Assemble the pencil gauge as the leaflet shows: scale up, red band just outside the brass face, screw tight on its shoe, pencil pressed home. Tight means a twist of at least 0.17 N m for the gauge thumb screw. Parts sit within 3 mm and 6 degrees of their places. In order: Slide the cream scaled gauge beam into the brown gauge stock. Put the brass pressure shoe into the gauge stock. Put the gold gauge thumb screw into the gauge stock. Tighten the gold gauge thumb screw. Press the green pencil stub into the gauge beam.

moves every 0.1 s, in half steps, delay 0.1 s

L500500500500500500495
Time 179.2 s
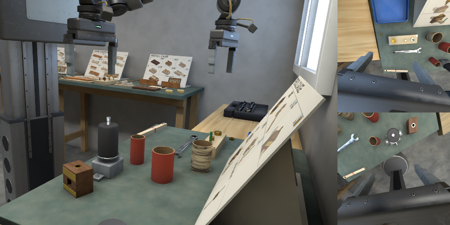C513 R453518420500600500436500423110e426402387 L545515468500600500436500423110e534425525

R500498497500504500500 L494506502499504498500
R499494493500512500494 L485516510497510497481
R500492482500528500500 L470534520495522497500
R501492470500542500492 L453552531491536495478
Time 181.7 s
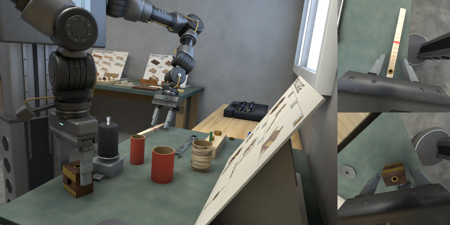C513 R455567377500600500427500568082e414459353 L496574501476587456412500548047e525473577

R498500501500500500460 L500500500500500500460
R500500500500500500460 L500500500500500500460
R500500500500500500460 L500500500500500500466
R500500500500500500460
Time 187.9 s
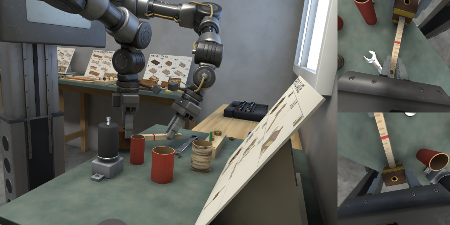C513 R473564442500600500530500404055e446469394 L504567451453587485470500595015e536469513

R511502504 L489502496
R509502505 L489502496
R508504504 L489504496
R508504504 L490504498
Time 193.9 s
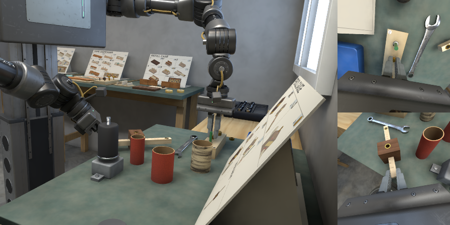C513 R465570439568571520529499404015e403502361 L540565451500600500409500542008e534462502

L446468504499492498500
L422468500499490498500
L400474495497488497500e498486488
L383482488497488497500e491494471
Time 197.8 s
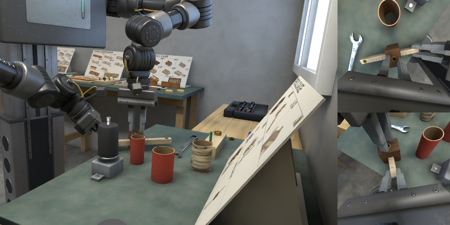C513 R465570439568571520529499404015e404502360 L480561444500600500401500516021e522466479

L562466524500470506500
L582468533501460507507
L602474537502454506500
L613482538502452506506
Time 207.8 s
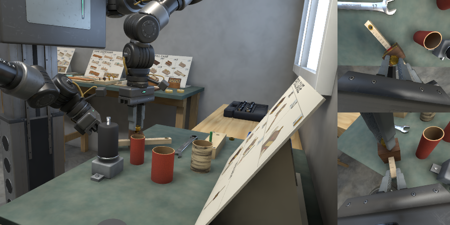C513 R465571439568571520529499404015e404502360 L479560444500600500438500422023e516448470

hold
hold
L500500500500500500500
L500500500500494500500
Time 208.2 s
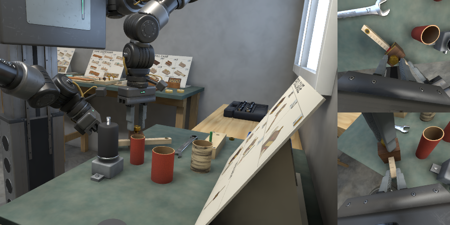C513 R465570439568571520529499404015e404502360 L479560444500600500432500427033e515447470

L500500500500462500500
L500500500500426500500
L500500500500398500500
L501500502500382500500
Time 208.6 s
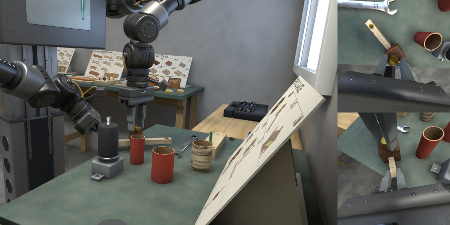C513 R465570439568571520529499404015e404502360 L479560444500600500452500412033e516448470

L500500500500378500500e511514509
L500500500500376500500
L500500500500374500500
L500502500500374500500
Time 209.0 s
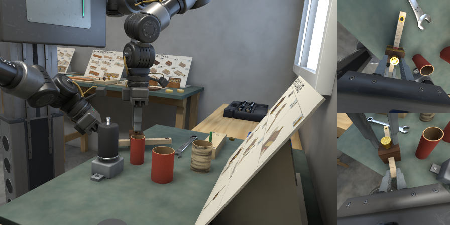C513 R465570439568571520529499404015e403502361 L479560444500600500535500406033e518452472

Re502500499 L500500500500374500500e506516508
L500500500499376498500
L500498500500374500500
L500498500500376500500
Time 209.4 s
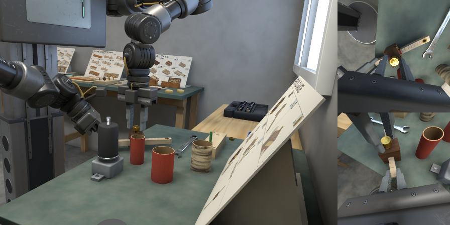C513 R465571439568571520529499404015e403502361 L480560444500600500595500470033e520456475

L500500500500376500500
L500502500500374500500e504514505
L500500500500374500500
L500500500502374499500
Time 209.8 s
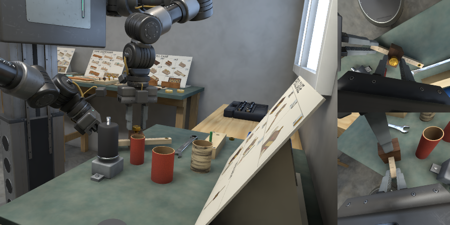C513 R465570439568571520529499404015e404502360 L480560444500600500584500555033e521460477

L500498500502374499500
L500500500500374500500
L500500500500374500500
L500500500500374500500e499496498
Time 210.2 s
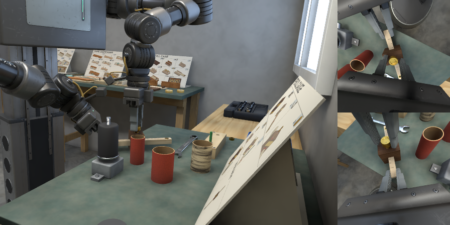C513 R465570439568571520529499404015e404502360 L480560444500600500510500600033e522464478

L500500500500376500500e495490494
L500500500500376500500
L498502501500376500500e500512503
L500500500500376500500e498488494
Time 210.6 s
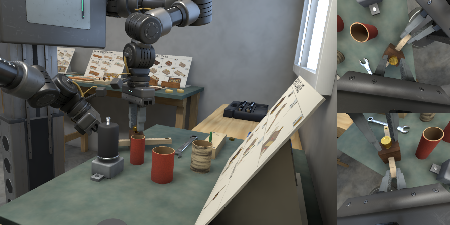C513 R465571439568571520529499404015e404502360 L480560444500600500428500570033e522465478

L500500500500374500500
L500500500500376500500
L498498501500392500500e502514506
L500500500500414500466
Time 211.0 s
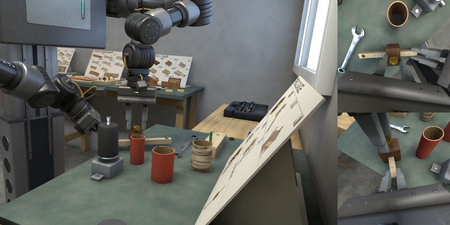C513 R465570439568571520529499404015e404502360 L480560444500600500401500489033e522465478

L500500500500450500500
L500500500500480500500
hold
hold
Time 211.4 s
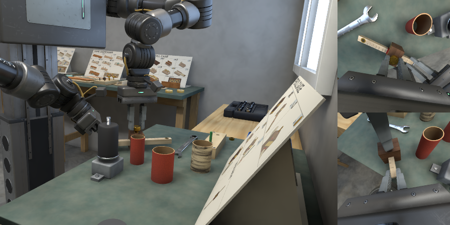C513 R465570439568571520529499404015e404502360 L480560444500600500414500450023e522467479

hold
L500500500500536500500
L500500500500574500500e499486496
L500500500500602500500
L500500500500614500500
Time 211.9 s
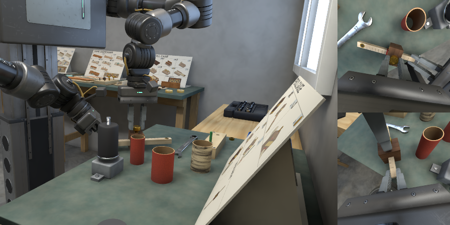C513 R465570439568571520529499404015e404502360 L480560444500600500404500473023e522466479

L500500500500620500500e495482491
L500500500500620500500
L500500500500620500500
L500500500500622500500e495478491
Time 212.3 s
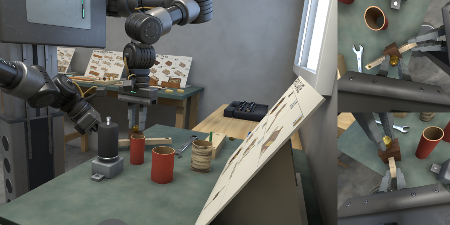C513 R465570439568571520529499404015e404502360 L480560444500600500415500552023e521462477

L500500500500622500500
L498500501500622500500
L498500501500622500500
L500500500500622500500e494476490
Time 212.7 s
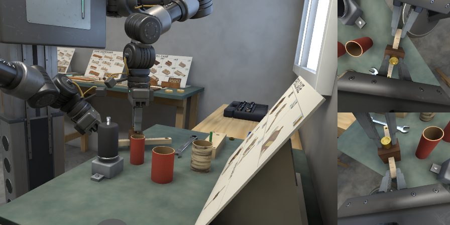C513 R465571439568571520529499404015e404502360 L480560444500600500485500599023e520458475

L500500500500622500500
L500500500500620500500
L498500501500622500500
L498500501500620500500e491476489
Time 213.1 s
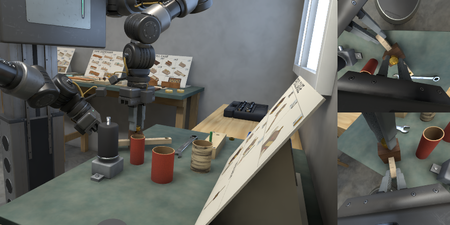C513 R465570439568571520529499404015e404502360 L480560443500600500566500575023e519454473

L498500501500622500500
L498500501500622500500e499496498
L498500501500620500500
L500500500500620500500
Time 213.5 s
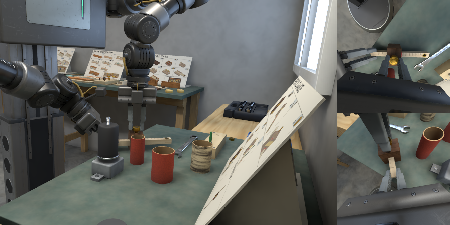C513 R465570439568571520529499404015e404502360 L479560443500600500600500498023e517451472

L501500502502620499500e500506500
L500500500502622499500
L500500503501622502500
L500500503501622502500e503504503
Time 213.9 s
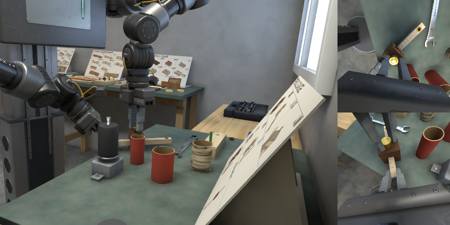C513 R465571439568571520529499404015e404502360 L479560443500600500564500423023e517452472

L500500503500622500500
L500500500500618500500
L500500500500606500500
L500500500502584499500
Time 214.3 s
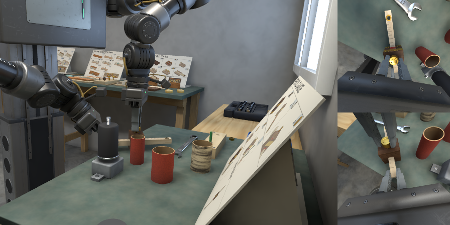C513 R465570439568571520529499404015e404502360 L479560444500600500484500401023e517451472

L500500500500550500500
L500500500500518500510
hold
hold
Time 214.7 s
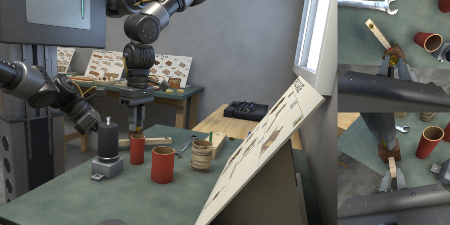C513 R465571439568571520529499404015e404502360 L479560444500600500447500415023e516449471

hold
L500500500500494500500
L500500500500464500500
L500500500500430500500
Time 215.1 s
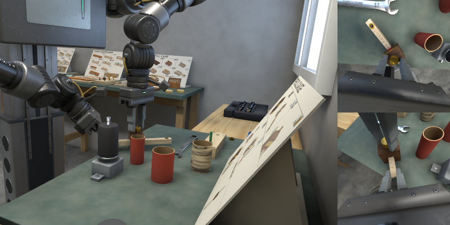C513 R465570439568571520529499404015e404502360 L479560444500600500448500415033e516450471

L500500500500402500500
L500500500500386500500
L500500500500380500500
L500498500500380500500
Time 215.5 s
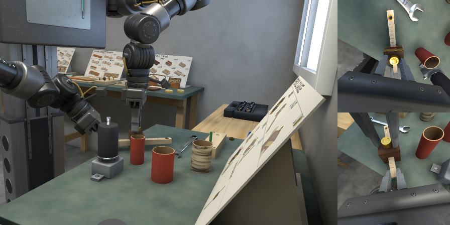C513 R465570439568571520529499404015e404502360 L479560444500600500508500400033e518453473

L500500500500380500500e505516506
L501500502500380500500
L500500500500380500500
L500500500500380500500
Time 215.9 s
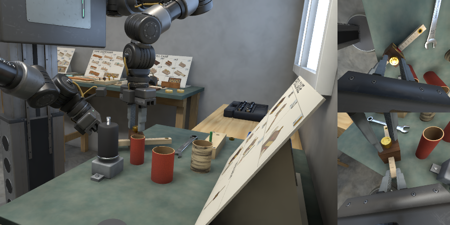C513 R465570439568571520529499404015e403502361 L480560444500600500581500442033e520457475

L500500500502380499500e504514505
L500500500502380499500
L500500500499380498500
L500500500499378498500
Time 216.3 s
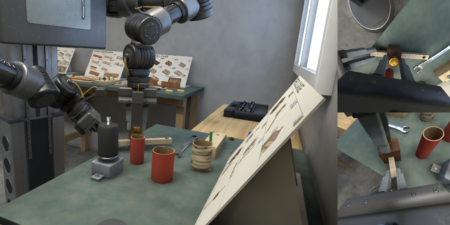C513 R465571439568571520529499404015e404503360 L480560444500600501597500523033e521461476

L500500500500378500500
L500500500500380500500e501516504
L500500500500378500500
L500500500500380500500e496496495
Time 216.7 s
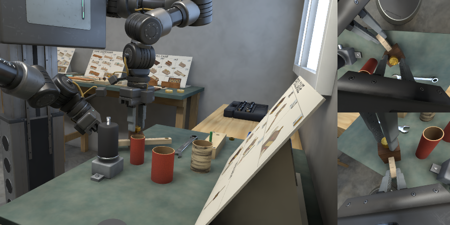C513 R465570439568571520529499404015e404502360 L480560444500600500545500589033e522465478

L500500500500380500500e498486494
L500498500500380500500
L498500501500380500500
L500500500500378500500e497498497
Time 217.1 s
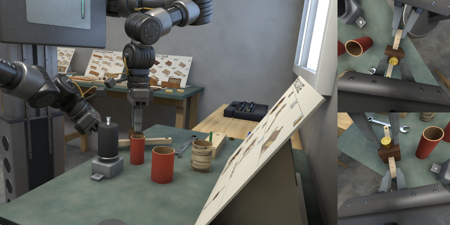C513 R465571439568571520529499404015e404502360 L480560444500600500462500593033e522464478

L500502500500380500500e499488496
L500500500500380500500
L498500501500380500500
L500498500500380500500e499500498
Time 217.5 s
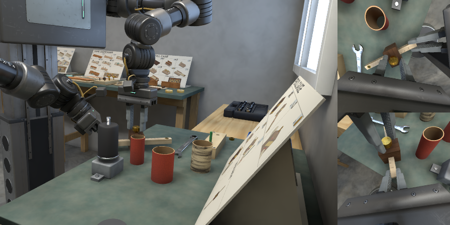C513 R465571439568571520529499404015e403502360 L480560444500600500405500531033e522465478

L501500502500394500500e499486496
L500500500500418500467
L497500500500452500500
L500500500
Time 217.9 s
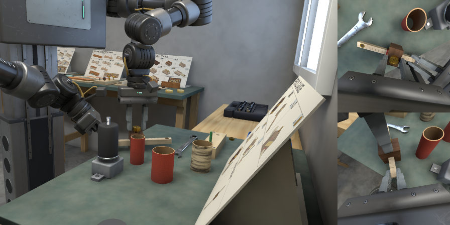C513 R465570439568571520529499404015e404502360 L480560444500600500409500459033e522465478

hold
L500500500500500500500
hold
hold
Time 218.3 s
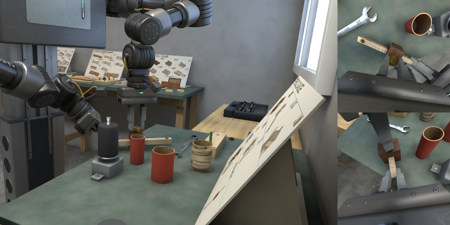C513 R465571439568571520529499404015e404502360 L480560444500600500413500451023e522465478

L500500500500536500500
L500500500500574500500
L500500500500602500500e498484494
L500500500500614500500
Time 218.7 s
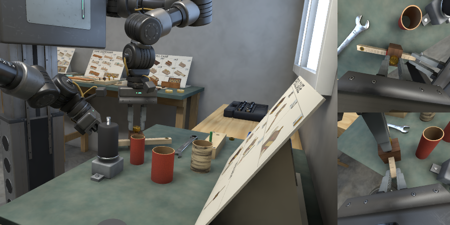C513 R465571439568571520529499404015e404502360 L480560444500600500401500483023e522465478

L500500500500620500500e495478491
L500500500500622500500
L500500500500622500500
L500500500500622500500e494478490
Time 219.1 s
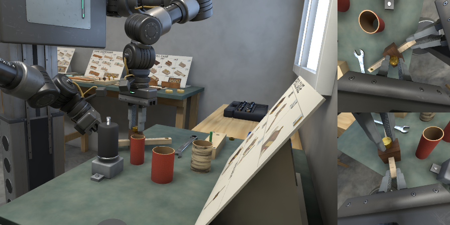C513 R465571439568571520529499404015e403502360 L480560444500600500422500563023e521461476

L500500500500622500500
L500500500500622500500
L500500500500620500500
L500500500500620500500e490480488
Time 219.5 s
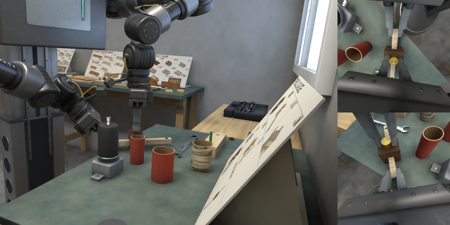C513 R465570439568571520529499404015e404503360 L480560443500600500498500600023e520457475

L500500500500622500500
L500500500500622500500
L500500500500622500500e490478488
L500500500500622500500e496496495
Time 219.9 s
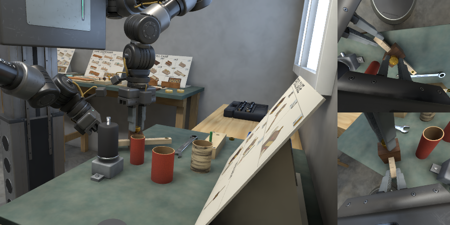C513 R465571439568571520529499404015e404503360 L480561443500600500575500567023e518453473

L500500500500620500500
L498500501500620500500
L500500500500620500500e501506502
L500500500500622500500
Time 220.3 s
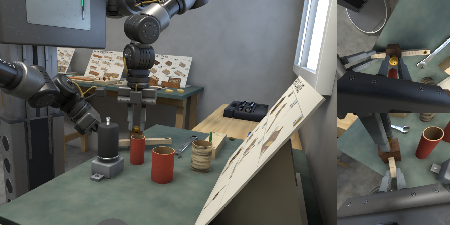C513 R465571439568571520529499404015e403503360 L480561443500600500599500487023e517451472

L500500500500622500500
L501500502500620500500e501502502
L500500500500620500500
L500500500500622500500
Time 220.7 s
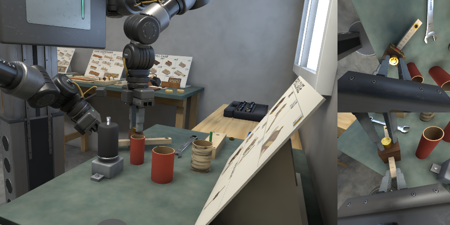C513 R465571439568571520529499404015e404502360 L480561443500600500554500416023e517452472

L500500500500622500500e500502500
L500500500500618500500
L500500500500604500500
L500500500500584500500
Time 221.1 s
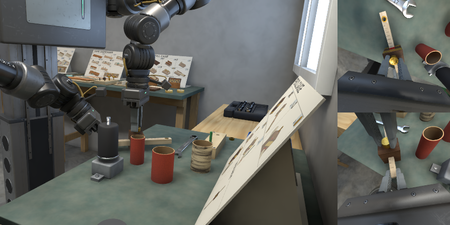C513 R465571439568571520529499404015e403502360 L480561444500600500473500404023e517452472

L500500500500550500500
L500500500500518500510
hold
L500500500500500500500
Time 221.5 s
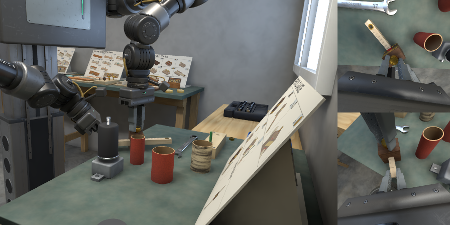C513 R465571439568571520529499404015e403502360 L480561444500600500445500416024e517450471

hold
L498500501500494500500
L498498501500462500500
L500498500500426500500
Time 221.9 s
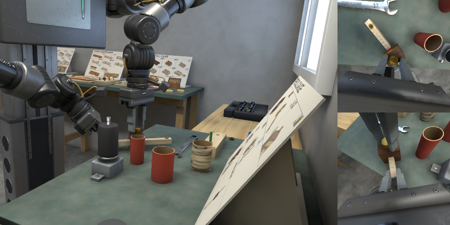C513 R465571439568571520529499404015e403502360 L479561444500600500449500414033e517450471

L501500502500400500500
L500502500500384500500
L500500500500378500500
L500500500500376500500
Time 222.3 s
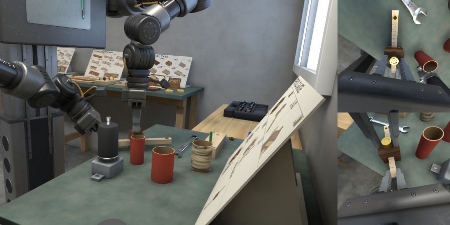C513 R465571439568571520529499404015e403502360 L480561444500600500519500402033e518454473

L500500500500374500500
L500500500500376500500e506514508
L500500500500376500500
L500500500500376500500
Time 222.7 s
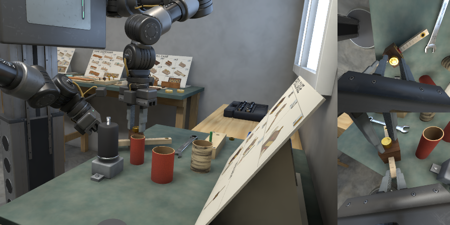C513 R465571439568571520529499404015e403502360 L480561444500600500588500453033e520458475

L498500501500376500500
L500500503502376499500
L500500500502376499500
L500500500500376500500e501514504
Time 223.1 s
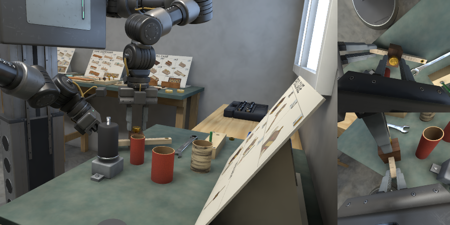C513 R465570439568571520529499404015e404502360 L480561444500600500592500539033e521463477

L500500500499378498500
L500500500500376500500e498510501
L500500500500376500500e497498497
L500500500500376500500
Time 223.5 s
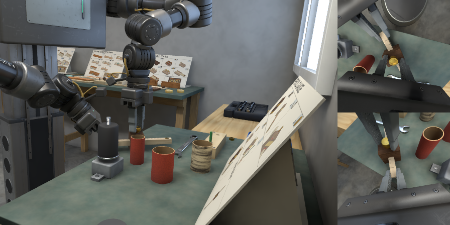C513 R465570439568571520529499404015e403502360 L480561444500600500528500596033e522466478

L500500500500376500500e501504502
L500500500500376500500e500490497
L500498500500376500500
L498498501500376500500e498506501
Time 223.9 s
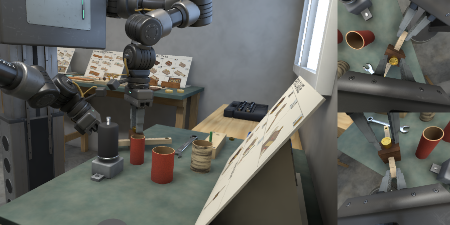C513 R465571439568571520529499404015e403503360 L480561443500600500443500582033e522465478

L498500501500376500500e500500500
L500500500500378500500e498488494
L500502500500394500500
L500498500500414500466
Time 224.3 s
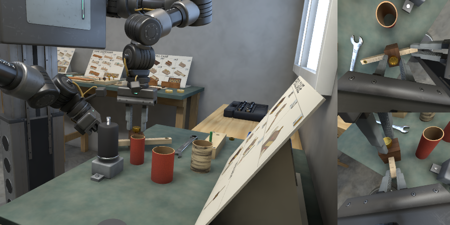C513 R465571439568571520529499404015e403503360 L480561444500600500401500510033e522465478

L500500500500450500500
hold
L500500500500498500500
hold
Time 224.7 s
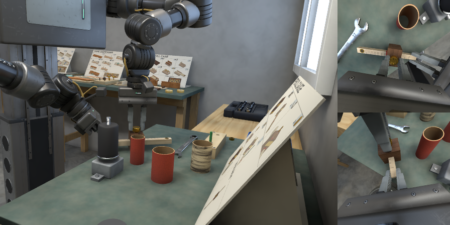C513 R465571439568571520529499404015e403503360 L480561443500600500402500480023e522466478

hold
L500500500500534500500
L498500501500572500500e499484496
L498500501500598500500
L498500501500610500500
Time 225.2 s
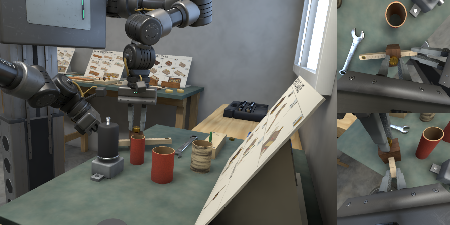C513 R465570439568571520529499404015e403502360 L480561444500600500401500512023e522465478

L498500501502616499500e494484490
L498500501502618499500
L498500501500618500500e495476491
L498500501500618500500
